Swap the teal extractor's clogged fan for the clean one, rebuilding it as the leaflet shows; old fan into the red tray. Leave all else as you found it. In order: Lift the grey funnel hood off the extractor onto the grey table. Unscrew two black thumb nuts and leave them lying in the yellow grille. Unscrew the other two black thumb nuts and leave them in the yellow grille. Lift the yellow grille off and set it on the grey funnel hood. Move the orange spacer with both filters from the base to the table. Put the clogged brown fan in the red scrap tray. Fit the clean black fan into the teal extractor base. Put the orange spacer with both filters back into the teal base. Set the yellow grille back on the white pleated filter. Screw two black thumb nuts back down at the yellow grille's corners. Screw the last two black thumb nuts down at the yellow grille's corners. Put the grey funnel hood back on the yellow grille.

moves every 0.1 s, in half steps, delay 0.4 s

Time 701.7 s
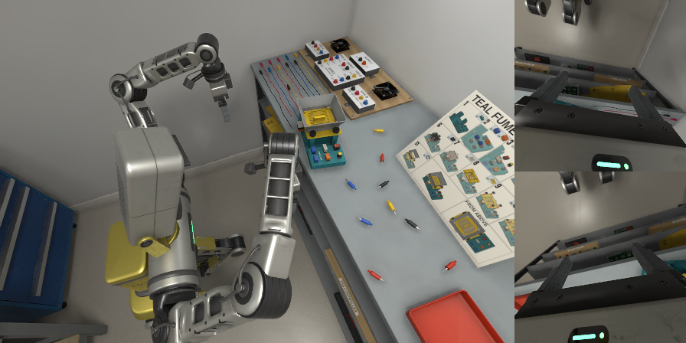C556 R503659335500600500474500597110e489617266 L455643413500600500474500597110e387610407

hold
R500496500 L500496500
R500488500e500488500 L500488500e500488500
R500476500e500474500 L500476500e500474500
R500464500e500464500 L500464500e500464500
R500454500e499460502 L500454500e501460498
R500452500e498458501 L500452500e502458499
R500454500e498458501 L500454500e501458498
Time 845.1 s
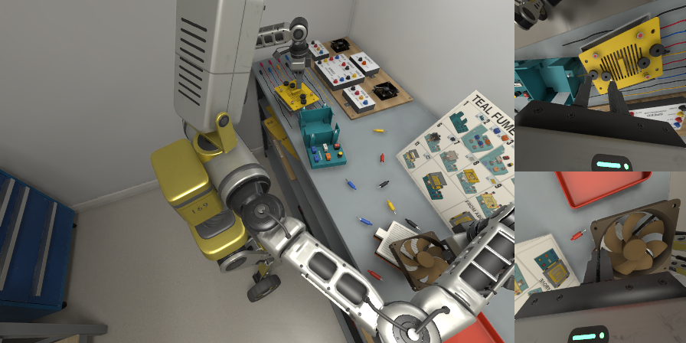C556 R605670285498600500402498478003e544622250 L525664464503600497512503599030e452620470

R536512404498494499500
R532522411500492500500
R521538446
R510548480498496499500
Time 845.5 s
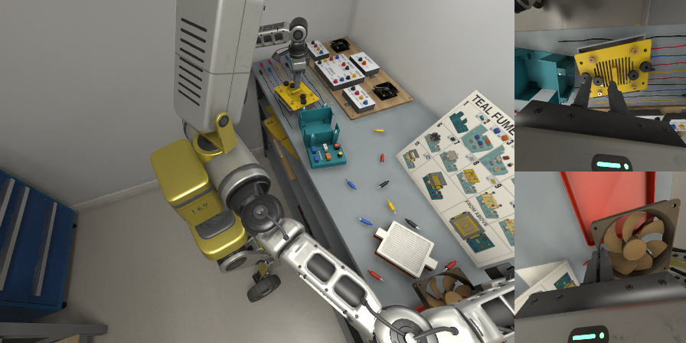C556 R613671263497600500404498473003e544621249 L523664466500600500496500600030e452619470

R503532497
R500510500
hold
hold
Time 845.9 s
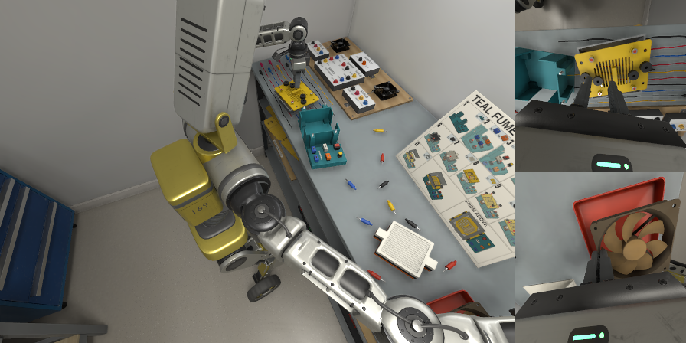C556 R618678250497600500405498469003e547623253 L523664466500600500496500600030e452619470

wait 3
R499520502
R499540502
R500546500499498502500
R502542501
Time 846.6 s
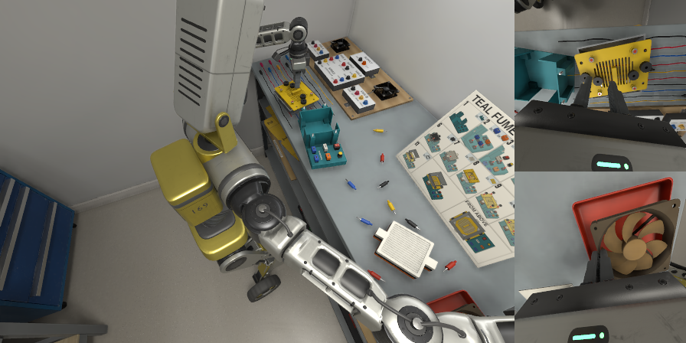C556 R618680250498600500405498469003e547623253 L523664466500600500496500600030e452619470

R502530501
R500516500
R498508499
R500506500
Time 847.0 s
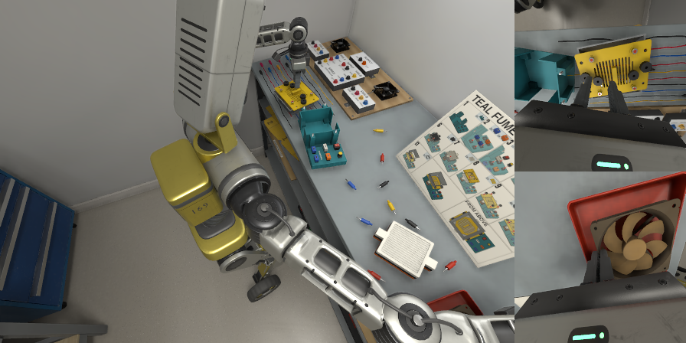C556 R618689250497600500405497468003e548626254 L523664466500600500496500600030e452619470

R500504500
R500502500500500500510
R500500500500500500508
hold
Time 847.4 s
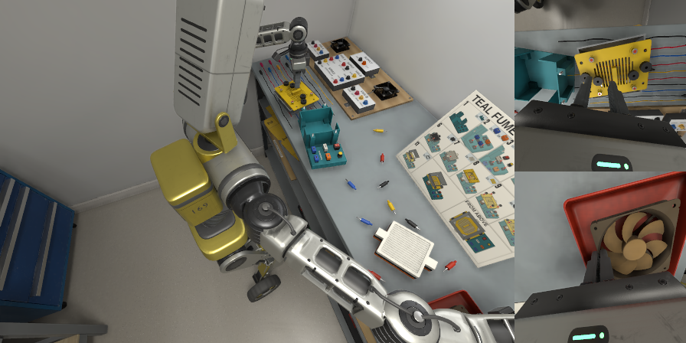C556 R618692250497600500405497468003e548627254 L523664466500600500496500600030e452619470

hold
hold
hold
R500484500
